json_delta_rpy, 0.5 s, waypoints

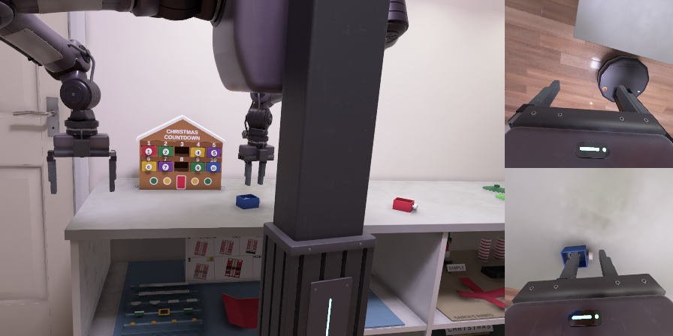R 497 -120 75, 2 1 -100, 19 -98 -1, 38. L 271 389 132, 0 0 -100, 0 -100 0, 110. Base. Camera -667 352 372, 91 -36 -20, -36 -93 6

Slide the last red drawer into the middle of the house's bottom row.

{"right": {"position": {"x": 90.2, "y": -170.2, "z": 7.8}, "rotation": {"roll": 5.1, "pitch": -8.8, "yaw": 5.3}}, "left": {"position": {"x": 0.2, "y": -0.7, "z": 0.3}, "rotation": {"roll": 0.1, "pitch": 0.0, "yaw": 0.0}}}
